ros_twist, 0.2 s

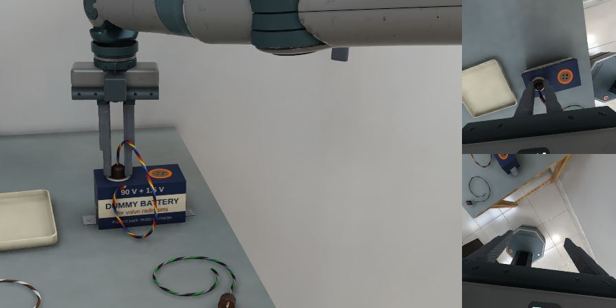R 509 -120 288, 0 0 -100, 0 -100 0, 128. L 812 99 92, 0 0 -100, -86 -51 0, 21. Camera 252 971 541, 36 -85 -38, -91 -40 4

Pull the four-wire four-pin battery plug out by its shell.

right_twist: {linear: {x: 0.000, y: 0.000, z: 0.000}, angular: {x: 0.00, y: 0.00, z: 0.00}}
right_gripper: {position: 0.128}
left_twist: {linear: {x: 0.000, y: 0.000, z: 0.000}, angular: {x: 0.00, y: 0.00, z: 0.00}}
left_gripper: {position: 0.000}
